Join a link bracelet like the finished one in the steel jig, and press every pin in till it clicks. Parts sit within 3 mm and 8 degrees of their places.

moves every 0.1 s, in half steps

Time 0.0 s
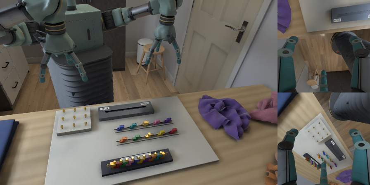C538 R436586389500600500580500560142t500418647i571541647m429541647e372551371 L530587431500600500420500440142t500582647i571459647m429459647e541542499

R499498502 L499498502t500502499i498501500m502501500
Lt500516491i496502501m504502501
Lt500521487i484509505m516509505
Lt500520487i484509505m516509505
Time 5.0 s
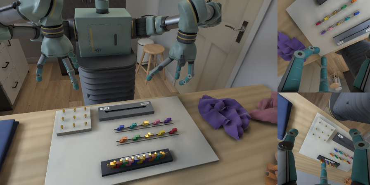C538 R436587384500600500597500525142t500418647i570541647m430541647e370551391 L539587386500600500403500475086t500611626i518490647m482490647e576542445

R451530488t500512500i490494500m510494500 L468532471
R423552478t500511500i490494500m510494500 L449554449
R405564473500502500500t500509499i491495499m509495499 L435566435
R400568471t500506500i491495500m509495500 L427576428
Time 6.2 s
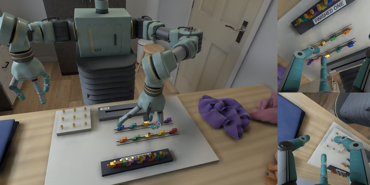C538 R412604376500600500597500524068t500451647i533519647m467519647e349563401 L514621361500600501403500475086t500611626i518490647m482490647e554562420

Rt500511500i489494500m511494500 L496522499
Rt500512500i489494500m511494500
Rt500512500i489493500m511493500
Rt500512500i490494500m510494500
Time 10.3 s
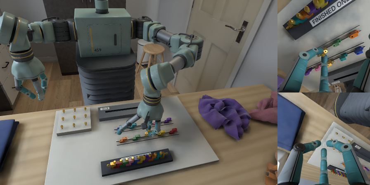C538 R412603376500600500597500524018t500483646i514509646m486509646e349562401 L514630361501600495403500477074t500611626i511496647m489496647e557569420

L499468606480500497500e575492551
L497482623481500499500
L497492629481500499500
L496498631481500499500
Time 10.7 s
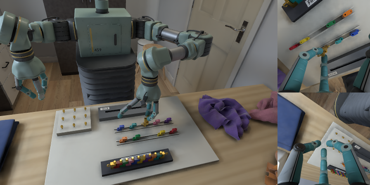C538 R412603376500600500597500524018t500483646i514509646m486509646e349562401 L514626378502599484403499477074t500611626i511496647m489496647e569568429

L497500623
L497502610
L498508587
L500516564
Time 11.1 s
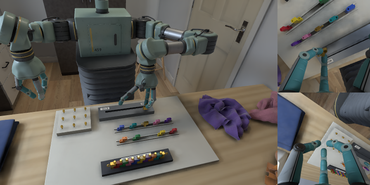C538 R412603376500600500597500524018t500483646i514509646m486509646e349562401 L513626395503598478403498478074t500611626i511496647m489496647e576568436

L500518540
L502514524
L501508513
hold
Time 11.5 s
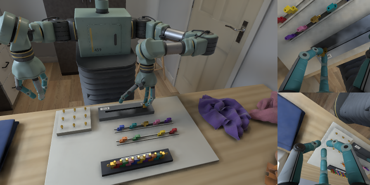C538 R412603376500600500597500524018t500483646i514509646m486509646e349562401 L513629400503598479403498478074t500611626i511496647m489496647e577570437

hold
hold
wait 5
L497496501501500498500
L495494502503500497500
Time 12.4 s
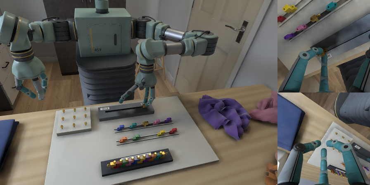C538 R412603376500600500597500524018t500483646i514509646m486509646e349562401 L513629400503598479403498478074t500611626i511496647m489496647e577570437

L494496504
L498500506
L500502506
hold
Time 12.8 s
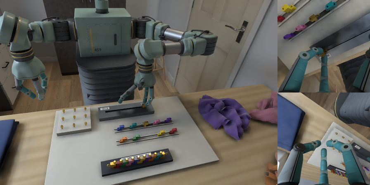C538 R412603376500600500597500524018t500483646i514509646m486509646e349562401 L513629401504598480403500478074t500611626i511496647m489496647e576570436

hold
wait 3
L500500506
L499504508
L498506512
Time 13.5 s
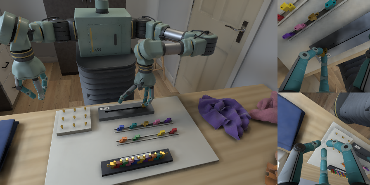C538 R412603376500600500597500524018t500483646i514509646m486509646e349562401 L512630401504598480403500478074t500611626i511496647m489496647e576570436

L500508506506500502500
L502506501518500504500
L503506493530500507500
L503504491533500508500
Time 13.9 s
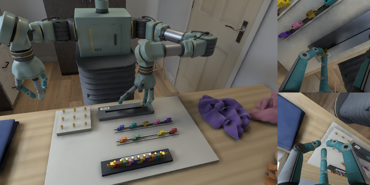C538 R412603376500600500597500524018t500483646i514509646m486509646e349562401 L513631402502599487403500477074t500611626i511496647m489496647e576571435

L501504492530500507500
hold
hold
hold
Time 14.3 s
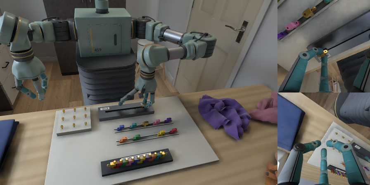C538 R412603376500600500597500524018t500483646i514509646m486509646e349562401 L513632401500600500403500477074t500611626i511496647m489496647e575571434

hold
hold
hold
Li504497500m496497500
hold
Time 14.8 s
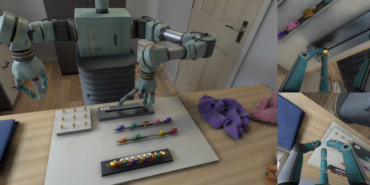C538 R412603376500600500597500524018t500483646i514509646m486509646e349562401 L513632401500600500403500477075t500611626i512495647m488495647e575572434

Li504497500m496497500
Li505497500m495497500
Li504497500m496497500
hold
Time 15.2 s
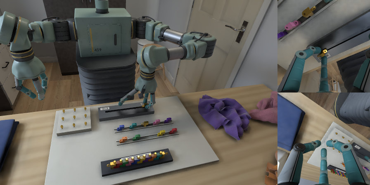C538 R412603376500600500597500524018t500483646i514509646m486509646e349562401 L512632401500600500403500477084t500611626i517492647m483492647e575572434

Li501498500m499498500
hold
hold
L501472498
L495450490
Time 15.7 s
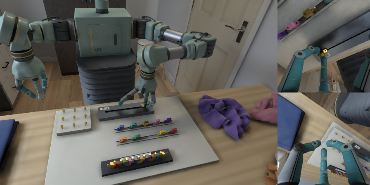C538 R412603376500600500597500524018t500483646i514509646m486509646e349562401 L513631400500600500403500477086t500611626i518490647m482490647e575571434

L481448459
L463462427
L450482400
L446494388
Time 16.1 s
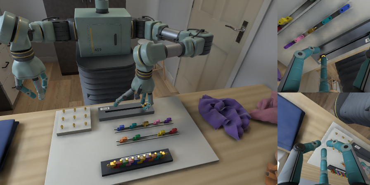C538 R412603376500600500597500524018t500483646i514509646m486509646e349562401 L507625389499600500403500477086t500611626i518490647m482490647e568566429

L447500391
L452504401498500499500
L462510424
L474516450
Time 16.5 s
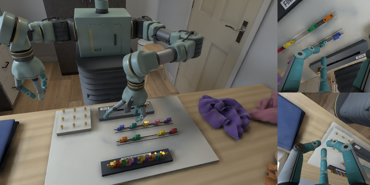C538 R412603376500600500597500524018t500483646i514509646m486509646e349562401 L500626374500600501403500477086t500611626i518490647m482490647e555566420

L488516474
L497512490
L501506498
hold
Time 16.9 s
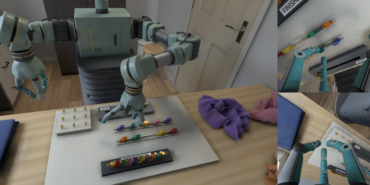C538 R412603376500600500597500524018t500483646i514509646m486509646e349562401 L499628371500600500403500477086t500611626i518490647m482490647e552567418

hold
hold
L501514503e499522497
L501530503500498500500
L501538503
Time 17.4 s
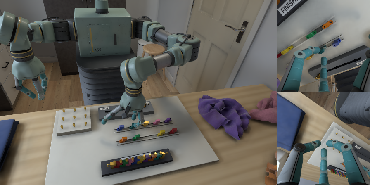C538 R412603376500600500597500524018t500483646i514509646m486509646e349562401 L499630371500600500403500477086t500611626i518490647m482490647e552570418

L501532503
L499520502
hold
hold
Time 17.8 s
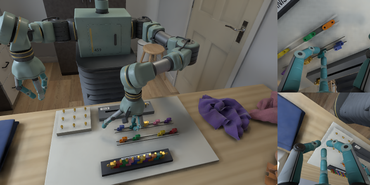C538 R412603376500600500597500524018t500483646i514509646m486509646e349562401 L499635371500600500403500477086t500611626i518490647m482490647e552573417

hold
hold
Li495502500m505503500
hold
Li495503500m505503500
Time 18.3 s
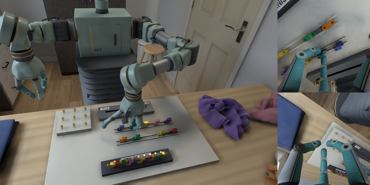C538 R412603376500600500597500524018t500483646i514509646m486509646e349562401 L499635371500600500403500477080t500611626i514491647m486492647e552573417

Li494504499m506503499
Li494504498m507504498
Li493504498m507504498
Li492503497m508503497
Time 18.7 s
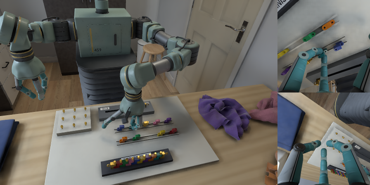C538 R412603376500600500597500524018t500483646i514509646m486509646e349562401 L499635371500600500403500476075t500611626i512495647m489495647e552573417

hold
Li493501498
hold
hold
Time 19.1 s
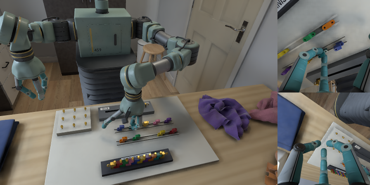C538 R412603376500600500597500524018t500483646i514509646m486509646e349562401 L499635371500600500403500476074t500611626i511495648m489496647e552573417

L502472505490500498500i493501497
L504450512482500497500
L513442539474502497500
L524452573472502496500
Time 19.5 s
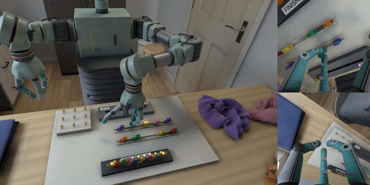C538 R412603376500600500597500524018t500483646i514509646m486509646e349562401 L499629373502600491403499477074t500611626i511495647m489496647e555569419

L535470601472502496500
L540486615472502496500
L539494613480500497500
L534500602
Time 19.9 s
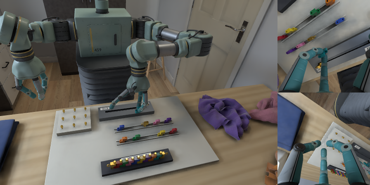C538 R412603376500600500597500524018t500483646i514509646m486509646e349562401 L505626390504597476403498478074t500611626i511495647m489496647e567567428

L523508581
L514518561
L507518539
L504514525
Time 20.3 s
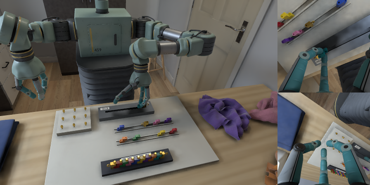C538 R412603376500600500597500524018t500483646i514509646m486509646e349562401 L508629399504597476403498478074t500611626i511495647m489496647e573568432

hold
hold
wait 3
L501500503
L500502504
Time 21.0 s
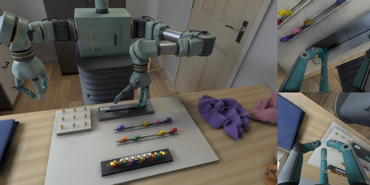C538 R412603376500600500597500524018t500483646i514509646m486509646e349562401 L508630400504597476403498477074t500611626i511495647m489496647e573569432

L499504508498500499500
L499506508500500500500
L500506504512500502500
L503506497523500507500
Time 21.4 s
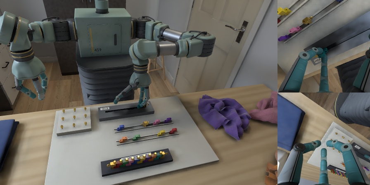C538 R412603376500600500597500524018t500483646i514509646m486509646e349562401 L508631401504597477403499477074t500611626i511495647m489496647e573570432

L503504491531500507500
L503504491533500510500
L502502494523500507500
hold
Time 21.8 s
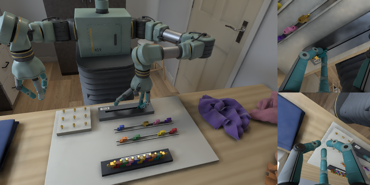C538 R412603376500600500597500524018t500483646i514509646m486509646e349562401 L508632399500600493403498477074t500611626i511495647m489496647e572571432

L500498500
L500498500502500501500
hold
L501498503
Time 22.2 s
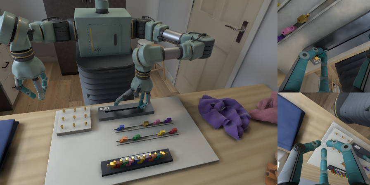C538 R412603376500600500597500524018t500483646i514509646m486509646e349562401 L508632399499600495403498477074t500611626i511495647m489496647e572571432

L501498503i504497500m496497500
hold
Li504498500m496498500
Li505498500m495497500
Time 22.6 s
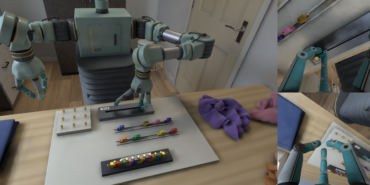C538 R412603376500600500597500524018t500483646i514509646m486509646e349562401 L508632399499600496403498477080t500611626i515493647m486493647e572571432

Li504497500m496497500
hold
Lm499498500
hold
hold
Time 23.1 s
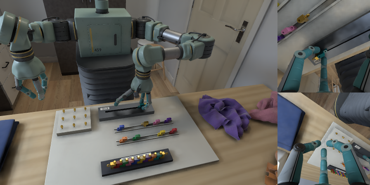C538 R412603376500600500597500524018t500483646i514509646m486509646e349562401 L508632399499600496403498477086t500611626i518490647m482490647e572571432

Li500499499
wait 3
L498470495
L494448483503500499500
L479446447
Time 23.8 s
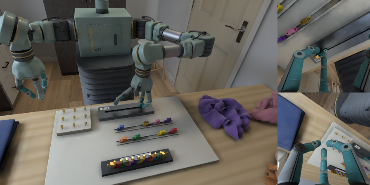C538 R412603376500600500597500524018t500483646i514509646m486509646e349562401 L507628398499600496403498477086t500611626i518489646m482490647e571569431

L463464411503500499500
L451484386503500499500e416492439
L448496372503500499500
L446500369503500499500
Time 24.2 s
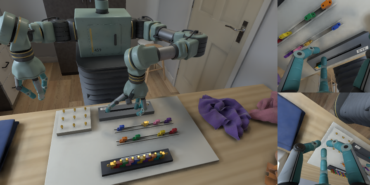C538 R412603376500600500597500524018t500483646i514509646m486509646e349563401 L500625380500600498403500477086t500611626i518489646m482490647e560566423

L446500369
L449500374502500501500
L452502384
L463510409500500500500
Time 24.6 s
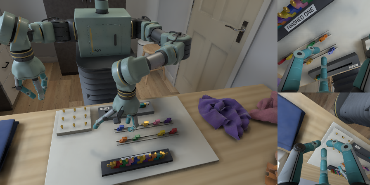C538 R412603376500600500597500524018t500483646i514509646m486509646e349562401 L492626360500600501403500477086t500611626i518489646m482490647e542565414

L474516439
L488516468
L497512486
hold
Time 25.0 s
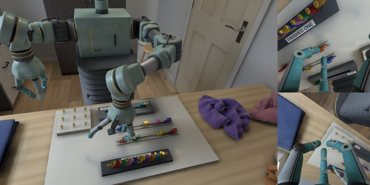C538 R412603376500600500597500524018t500483646i514509646m486509646e349562401 L490628354500600500403500477086t500611626i518489646m482490647e533567410

hold
hold
hold
L499514502
L500530500
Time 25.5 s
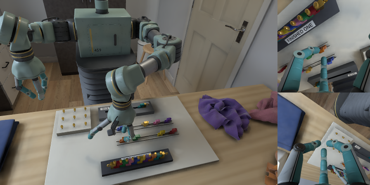C538 R412603376500600500597500524018t500483646i514509646m486509646e349562401 L489630354500600500403500477086t500611626i518489646m482490647e532568410

L502538501
L502534501
hold
L501508503
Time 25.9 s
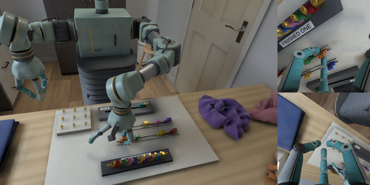C538 R412603376500600500597500524018t500483646i514509646m486509646e349563401 L490635353500600500403500477086t500611626i518489646m482490647e532571410

hold
hold
hold
Li496502501m505502501
hold
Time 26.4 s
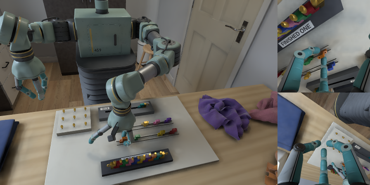C538 R412603376500600500597500524018t500483646i514509646m486509646e349562401 L490635353500600500403500477084t500611626i517490647m484491648e532572410

Li496503501m505503500
Li494503499m507504498
Li494504498m507505497
Li493504498m507504497
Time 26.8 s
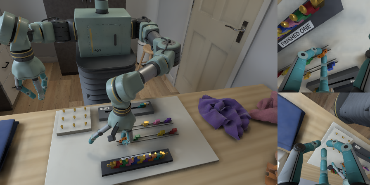C538 R412603376500600500597500524018t500483646i514509646m486509646e349562401 L490635353500600500403500477076t500611626i513494647m489495647e532572410

Li493503498m508504497
hold
Li494501498m508502497
Li494500498m508501497
hold
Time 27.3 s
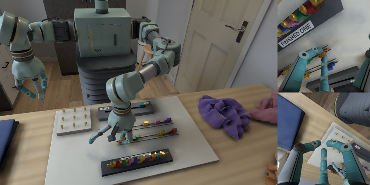C538 R412603376500600500597500524018t500483646i514509646m486509646e349562401 L490635353500600500403500477074t500611626i512495647m490496647e532572410

hold
L502470507490500498500
L504444517481500495500
L514440548475500493500e568468523
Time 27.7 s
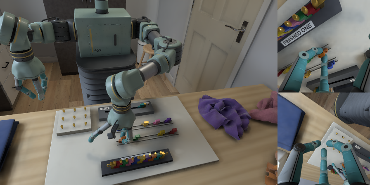C538 R412603376500600500597500524018t500483646i514509646m486509646e349563401 L490632354501600496403500477074t500611626i512495647m490496647e534570411

L524454579473502492500
L533476611472502494500
L540488628472502494500
L542496639470502493500
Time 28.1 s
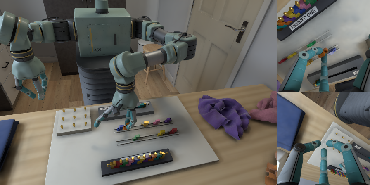C538 R412603376500600500597500524018t500483646i514509646m486509646e349562401 L494627367505598481403501478074t500611626i512495647m490496647e550566417

L544500645470502493500
L541500641477502493500
L539500630
L530506607494500498500
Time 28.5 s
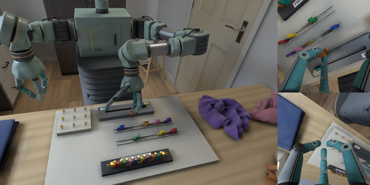C538 R412603376500600500597500524018t500483646i514509646m486509646e349562401 L501627388508594467402501478074t500611626i512495647m490496647e563564425

L519516580
L510518553
L505516532
hold
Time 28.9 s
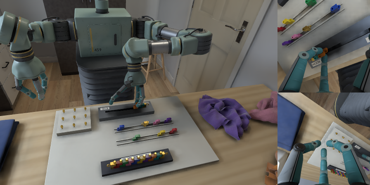C538 R412603376500600500597500524018t500483646i514509646m486509646e349562401 L503629398509594466402501478074t500611626i512495647m490496647e567565428

L501504509
hold
hold
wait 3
L501498503501502503500
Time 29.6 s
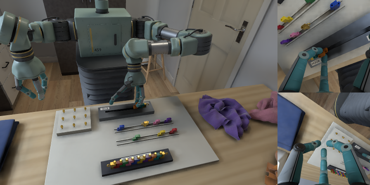C538 R412603376500600500597500524018t500483646i514509646m486509646e349562401 L503630399509594467402501478074t500611626i512495647m490496647e567566428

L501498503500506504500
L502500507
L501504509501504503500
L502506507509502503500
